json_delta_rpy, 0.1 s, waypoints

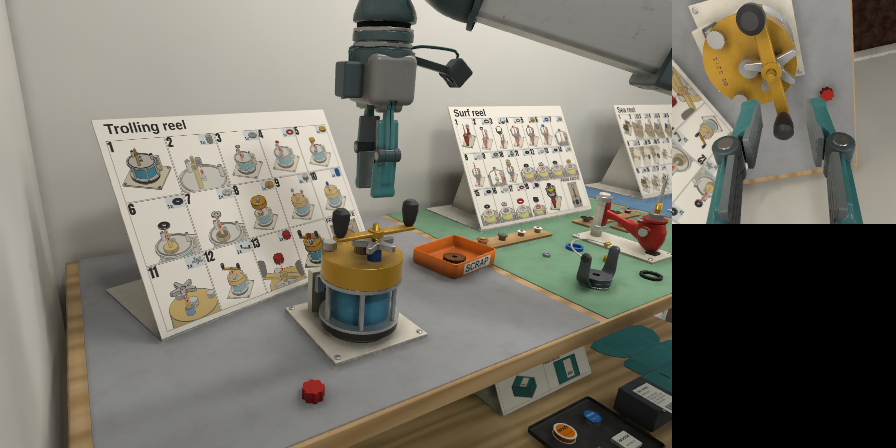R 551 -522 220, 0 0 -100, 18 98 0, 34. Base. Camera 846 -104 336, -48 -82 -32, -87 50 3

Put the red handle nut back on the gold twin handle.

{"arm": {"position": {"x": 66.5, "y": 45.0, "z": -15.7}, "rotation": {"roll": -0.1, "pitch": 0.1, "yaw": -50.4}}, "base": {"forward": -0.2, "left": 0.0, "turn_left": 0.0}}
